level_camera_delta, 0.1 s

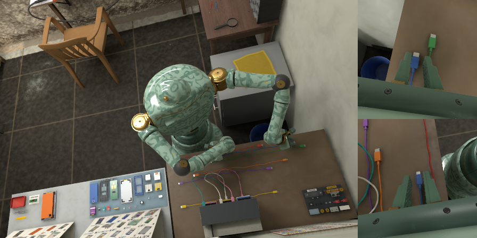R -120 1536 373, -63 77 -12, -20 -1 98, 22. L 387 1538 444, 64 76 8, 13 -1 -99, 22. Base. Camera 1577, -17 91 38, 98 18 0

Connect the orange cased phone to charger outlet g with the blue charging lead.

R498512498500508500500 L498515501 B500500500
